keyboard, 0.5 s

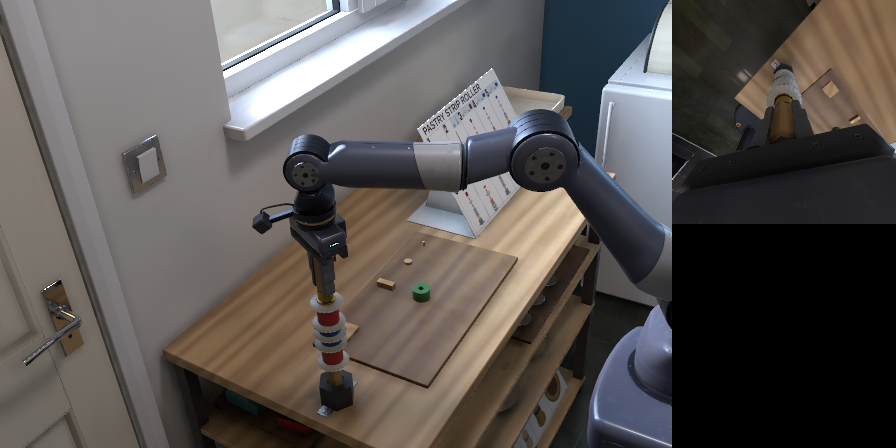R -84 716 972, 0 100 0, -49 0 87, 24. Base. Camera 984, -5 53 85, 100 9 0

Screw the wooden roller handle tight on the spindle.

> e30 j1 x24
